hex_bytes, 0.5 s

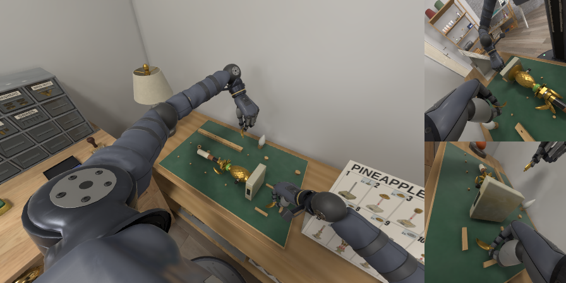R 253 586 246, 0 100 -1, -29 1 96, 0, tips 15 39 124, 16 56 126, 6 44 70, -9 41 62, -21 40 56. L 136 417 497, 6 100 -1, -60 5 80, 0, tips 14 -39 125, 16 -55 126, 7 -43 71, -10 -40 64, -21 -40 58. Base. Camera 612, 0 71 70, 100 0 0

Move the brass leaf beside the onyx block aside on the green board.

8857EA61480080181EFFF800800800800800800800800800800800800800800800800800800800800800FFF800800800800800800800800800800800800800800800800800800
